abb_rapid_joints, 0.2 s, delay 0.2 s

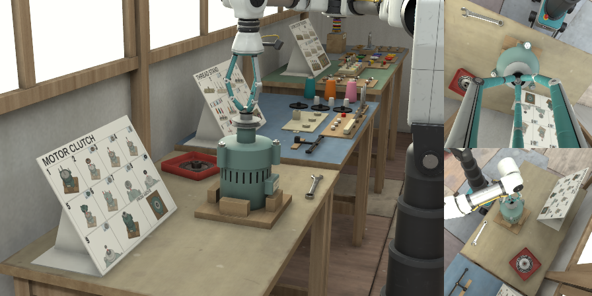R joints 90 53 -86 105 -90 93 155, 480 -196 300, 1 0 -100, 24 97 1, 14, tips 0 -13 199, 12 6 200, -11 7 199. Torso joints 405. Base. Camera 59 1417 696, 28 -91 -29, -96 -29 1
MoveAbsJ [90.2,53.3,-86.2,104.8,-89.9,92.9,155.1], vmax, fine, tool0;
g_MoveTo 13.6;
Set_thumb [0.0,-13.5,198.8];
Set_index [11.6,6.3,199.6];
Set_middle [-11.1,6.7,199.4];
Set_torso [404.9];
Set_base [0.0,0.0,0.0];

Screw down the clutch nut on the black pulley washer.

MoveAbsJ [90.4,53.3,-86.6,104.8,-89.8,92.8,126.0], vmax, fine, tool0;
g_MoveTo 19.8;
Set_thumb [0.0,-16.2,198.4];
Set_index [14.7,7.9,199.5];
Set_middle [-13.9,8.3,199.3];
Set_base [0.0,-0.1,0.0];
